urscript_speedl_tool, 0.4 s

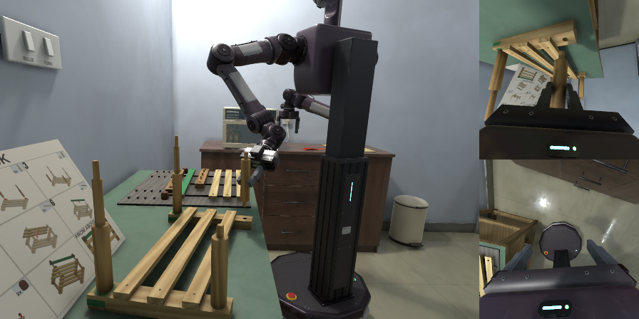R 285 158 1593, 0 100 0, 93 0 37, 110. L 26 226 771, -45 55 -70, 84 1 -54, 27. Base. Camera 367, 1 21 98, 100 -3 0

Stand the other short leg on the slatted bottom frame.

speedl(in_tool([0.000, 0.000, 0.000, 0.00, 0.00, 0.00]), a=5) # right
rq_move(0) # right
speedl(in_tool([0.045, 0.024, 0.040, 0.02, -0.06, 0.04]), a=5) # left
rq_move(254) # left
set_base([0.000, 0.000, 0.000])
